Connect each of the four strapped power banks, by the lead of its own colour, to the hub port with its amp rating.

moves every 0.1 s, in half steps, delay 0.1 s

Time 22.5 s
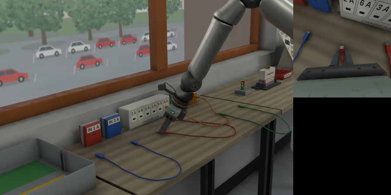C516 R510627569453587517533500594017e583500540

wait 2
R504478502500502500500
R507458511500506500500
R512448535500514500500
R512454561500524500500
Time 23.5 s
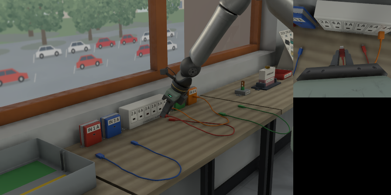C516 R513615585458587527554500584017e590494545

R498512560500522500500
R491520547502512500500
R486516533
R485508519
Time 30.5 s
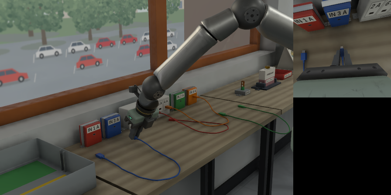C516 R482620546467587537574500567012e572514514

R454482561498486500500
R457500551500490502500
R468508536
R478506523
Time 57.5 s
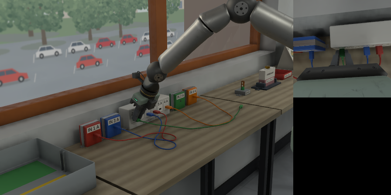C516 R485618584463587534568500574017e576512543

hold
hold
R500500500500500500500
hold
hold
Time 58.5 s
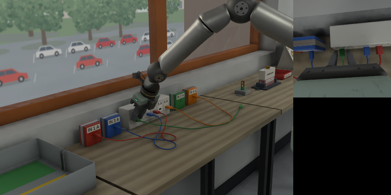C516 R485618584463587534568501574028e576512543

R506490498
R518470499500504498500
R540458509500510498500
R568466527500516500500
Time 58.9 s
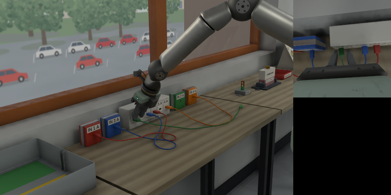C516 R487615584464587534569500573028e578509542

R592480540500524500500
R599490547500530500500
R599496547500532498500
R599498549500532498500
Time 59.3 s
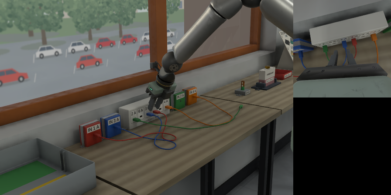C516 R506609591470587540580500560028e585499539

R601500549500532500500
R601500547500532500500
R601500547500530498500
R601500547500530498500
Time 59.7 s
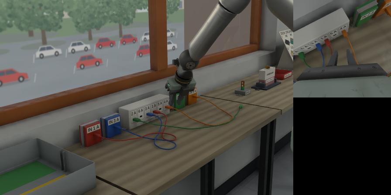C516 R528609602481587546592500538028e589493536

R601500547500530500500
R601500547500530500500
R601500549500530498500
R603500547500532498500e515492519
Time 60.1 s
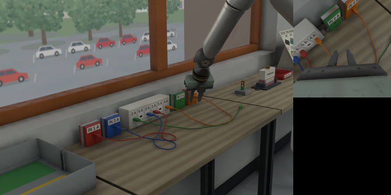C516 R551609613492587549599500516028e593490537

R603500545500532500503e517492523
R601500545500530500500e514494525
R601502545500530500500e512498527
R601506545500532500500e510502531
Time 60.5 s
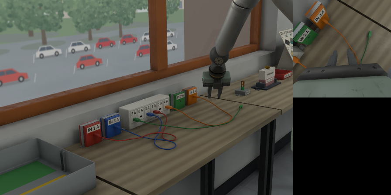C516 R574609623504587549600500492031e596488542

R599512545500530498500e506508536
R595518544500528498500e503514542
R586522538502524500500e501516542
R562520526502518500500e500514534
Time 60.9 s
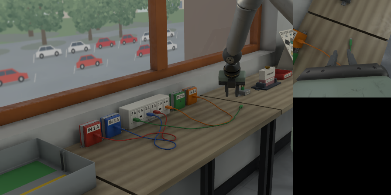C516 R596612633515587547595500469031e598490550

R537514514500512500500e499512522
R516508507
hold
hold
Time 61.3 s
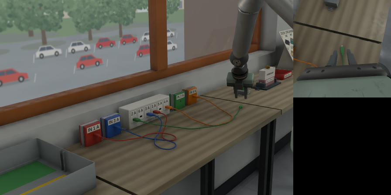C516 R605615637519587546592500460031e598492556

R502520506500500498495
R505538512500500500493
R505544512
R503536508500500500500
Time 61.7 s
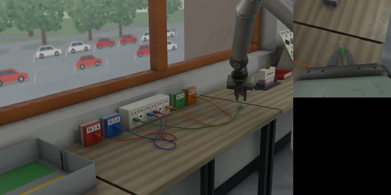C516 R606619639520587546592500460024e596496558

R502530506
R502524502
R502514500
hold
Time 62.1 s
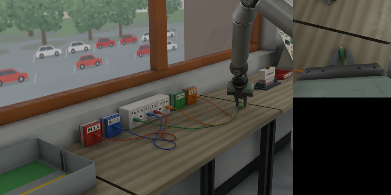C516 R607626640520587546592500460024e592501561

hold
R500500500500500500476
hold
hold
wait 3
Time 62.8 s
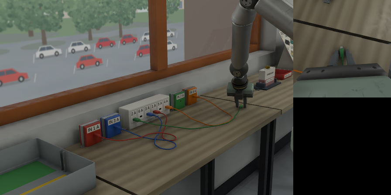C516 R607627640520587546592500460022e592502562

hold
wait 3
R492474495500496500500
R482448493500488500500
R462438493500478500500
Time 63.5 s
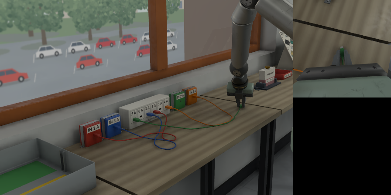C516 R606625640519587546592500462012e593500560

R442442494500468500500
R428454495500464500500
R422468495500464500500
R430484497500464500500
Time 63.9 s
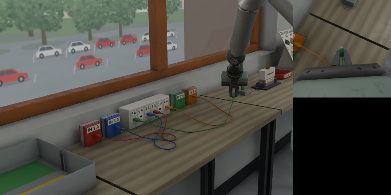C516 R594612638509587549599500483012e600490555

R442492496500462500500
R444498496500462500500
R442500496500464502500
R438502496500464502500
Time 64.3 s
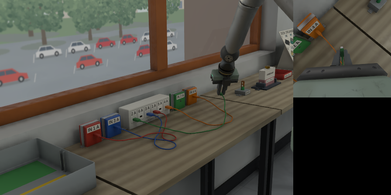C516 R580610637495587550599499511012e603488556

R438502494500462500500
R438502494500462500500
R438502494500462500500
R436502494498464500500
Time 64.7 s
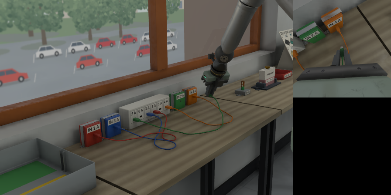C516 R566610636481587546592499539012e607488561

R438502494498464500500
R442504494500462502500
R446510494500464502500
R454526501500476500500
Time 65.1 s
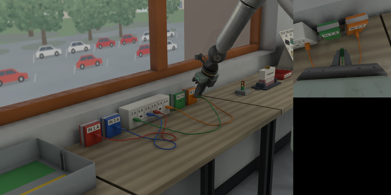C516 R552611635469587538577499564012e613491571

R461538509500486500500
R467532514
R479518517
R489506509
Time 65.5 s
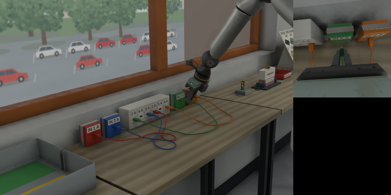C516 R543617636464587534568500573012e612498580

hold
hold
R500500500
R498500502
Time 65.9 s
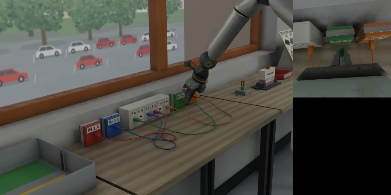C516 R542618637464587534568500573012e611500581

R493500508
R487500513
R485502515
R487502513
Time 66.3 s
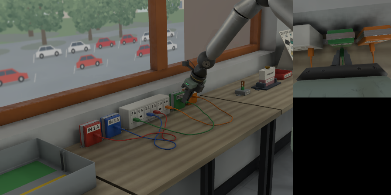C516 R540618639464587534568500573012e611501582

R489502511e507512516
R485502515e505514516
R483502517
R483502517
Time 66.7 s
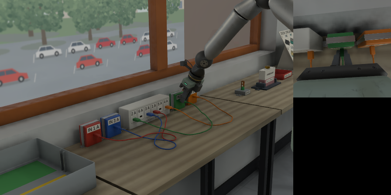C516 R539618641465587533568499573012e612503585

R481502517
R483500517
R491500509
R500500500
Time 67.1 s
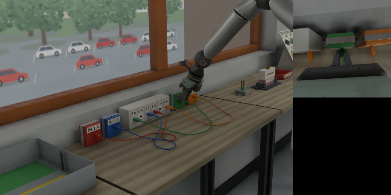C516 R539618641466588533568500573012e613504586

R502500498
hold
hold
R502500498500500500511
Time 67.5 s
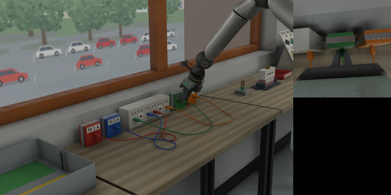C516 R539618641464587534568500573012e612503584

hold
hold
hold
R502488498
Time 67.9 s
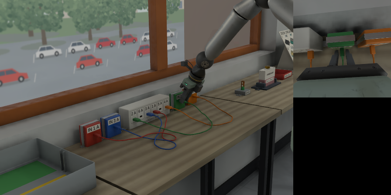C516 R539618641464587534568500573023e612503584

R504464494
R503444478500500500507
R497434452
R493436429500500500510
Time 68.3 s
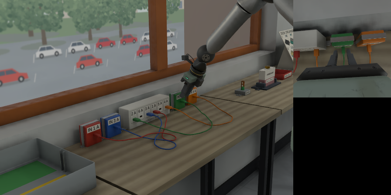C516 R540610637464587534568500573030e615498582

R487444417
R484450413500500500509
R484452411
R486452411498500500509
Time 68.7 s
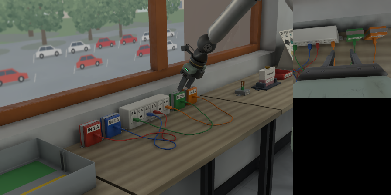C516 R537597618463586535568500573049e616486567

R486454413
R486454415500500500509
R484454415
R489462429500500498504e516480465
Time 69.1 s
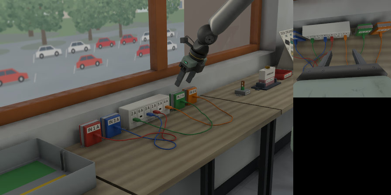C516 R534586599463586534568500573067e618478553

R491472449
R494486472
R497494488
hold
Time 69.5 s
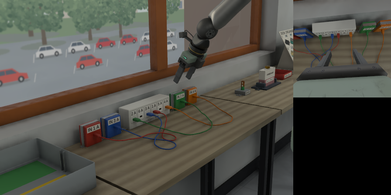C516 R532581589464587534568499573071e621475547

hold
hold
hold
hold
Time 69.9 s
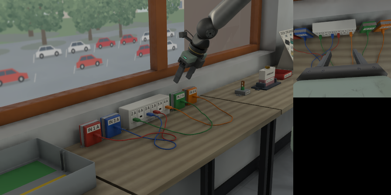C516 R532581589464587534568500573071e621475546

hold
hold
hold
hold
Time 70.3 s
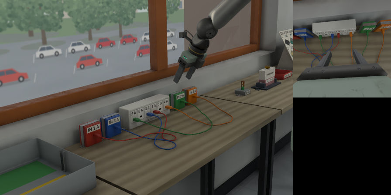C516 R532581589464587534568500573071e621475547

done
